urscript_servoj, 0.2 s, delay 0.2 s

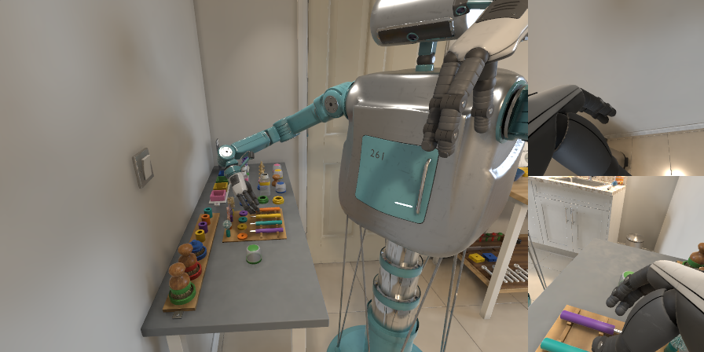R joints -6 65 -1 87 112 -81 -50, 292 -399 105, -42 32 -85, 63 77 -3, 39, tips 15 20 124, 24 74 126, 6 74 126. L joints 107 53 -56 121 86 -110 63, 396 231 491, 0 0 -100, -100 0 0, 96, tips 15 12 123, 21 -106 124, 4 -106 125. Torso joints 412. Base. Camera 751 355 570, -52 -77 -37, -82 57 -5
servoj([-0.1089, 1.1309, -0.0092, 1.5260, 1.9521, -1.4160, -0.8737]) # right
rq_move(152) # right
set_thumb([0.015, 0.020, 0.124]) # right
set_index([0.024, 0.074, 0.126]) # right
set_middle([0.006, 0.074, 0.126]) # right
servoj([1.8749, 0.9274, -0.9851, 2.1106, 1.4951, -1.9114, 1.1007]) # left
rq_move(0) # left
set_thumb([0.015, 0.012, 0.123]) # left
set_index([0.021, -0.106, 0.124]) # left
set_middle([0.004, -0.106, 0.125]) # left
set_torso([0.412])
set_base([0.000, 0.000, 0.0000])

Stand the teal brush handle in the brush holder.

servoj([-0.0798, 1.0663, -0.0828, 1.4180, 1.9388, -1.5051, -1.0177]) # right
rq_move(153) # right
set_thumb([0.015, 0.019, 0.124]) # right
set_base([0.000, 0.000, 0.0001])
